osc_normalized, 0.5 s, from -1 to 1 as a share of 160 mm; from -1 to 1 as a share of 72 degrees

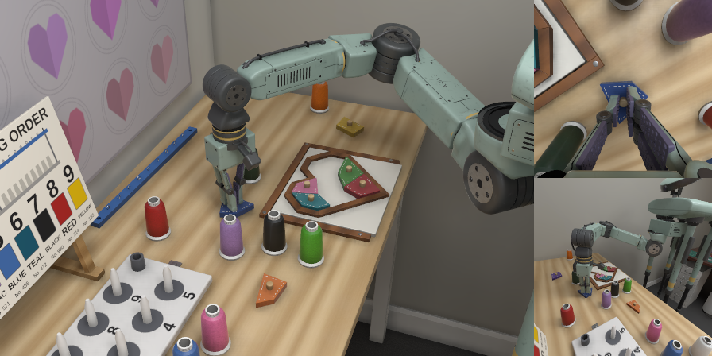R 705 138 34, 0 0 -100, 33 95 0, 10. Base. Camera 41 964 829, 47 -67 -58, -83 -56 -2

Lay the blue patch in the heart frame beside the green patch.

[-0.062, -0.166, 0.205, 0.001, -0.001, 0.404, 1.00, 0.000, 0.000, 0.000]
